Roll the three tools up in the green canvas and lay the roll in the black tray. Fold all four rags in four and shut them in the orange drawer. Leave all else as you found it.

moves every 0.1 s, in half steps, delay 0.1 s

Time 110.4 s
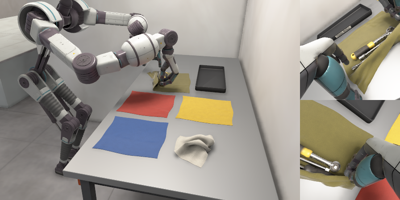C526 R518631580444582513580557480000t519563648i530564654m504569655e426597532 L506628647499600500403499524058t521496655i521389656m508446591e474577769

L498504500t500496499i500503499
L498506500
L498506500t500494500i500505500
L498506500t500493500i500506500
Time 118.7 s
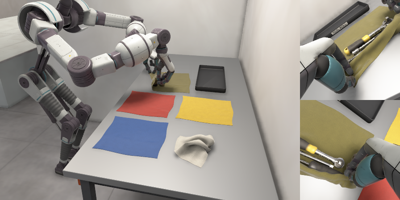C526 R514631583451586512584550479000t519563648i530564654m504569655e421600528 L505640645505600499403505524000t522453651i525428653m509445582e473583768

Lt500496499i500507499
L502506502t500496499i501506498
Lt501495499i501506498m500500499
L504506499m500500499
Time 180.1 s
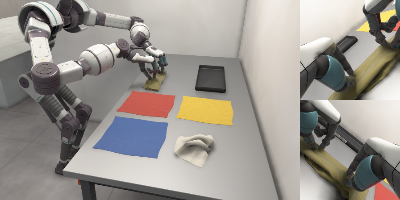C526 R505631595531595501595469503000t521545653i524571655m508554593e387600506 L519634629525595483421530553000t521455653i525429655m508446593e473585768

hold
R500502500 L498502500
R500504500
R498506500 L496504501e500496502
R498506500t501498500 L496504501
R496508501 L494504501
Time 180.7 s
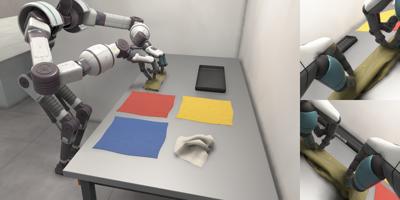C526 R505631595531595501595469503000t521546653i524571655m508554593e387600506 L519634629525595483421531553000t521455653i525429655m508446593e473584768

R494508503 L494506503
R492510503 L492506503
R492510503t500496501 L492504503
R490510502500500500500 L491504504
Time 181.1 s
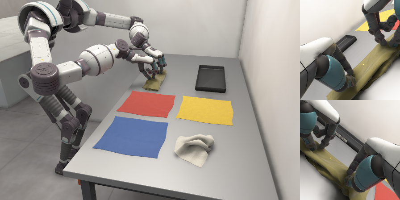C526 R504632595531595501595469503000t521547652i524571655m508554593e386601506 L517635629525595483421531553000t521454653i525429655m508446593e472585768

R489512504t501495502 L489506504
R487512504t501494502 L485506505t500502501
R487514504t501493502 L485506505t500504501
R487514504 L485506505
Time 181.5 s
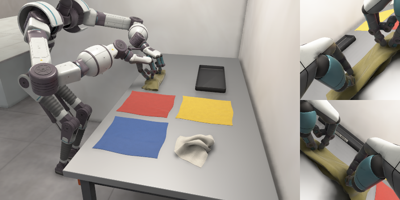C526 R501632596531595501595469503000t521547652i524571655m508554593e385601506 L514636630525595483421531553000t521452652i525429655m508446593e472586769

R485512505t500496501 L485508505t501505501
R488510502t500498501 L488506502t501506501
Rt500500501i501496499 L494506501t501507502
Rt500503500
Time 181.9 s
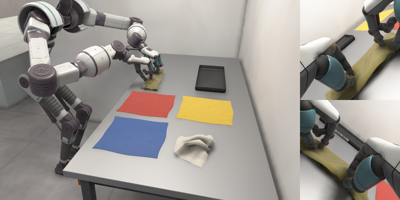C526 R499633597532595501595468503004t522540654i524575656m508554593e383602506 L511636631525595483421531553000t521452652i525429655m508446593e471586770

Rt500504499i501495499 Lt500506502
Rt499504498i501494498
Rt499504498 Lt500504501
Ri501493498
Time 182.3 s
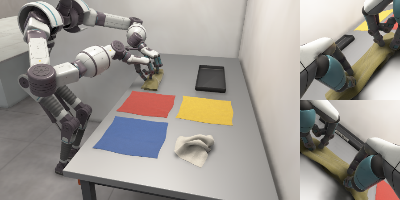C526 R499633597532595501595468503001t522543654i524574656m508554593e383602506 L511636631525595483421531553000t522457654i525429655m508446593e471586770

Rt499503499i501493498
Rt500501499i501494498 Lt500502500
Rt500504499i501493498m500500499 Lt499505500i499497500
Rt501508498i502490497m500499496 L498506502500502500500
Rt501513496i502485495 L494506503502504502500i499497500e499492506
Rt501514495i503483494m500500496 L492506503502506502500t500507500i500496500e499490506
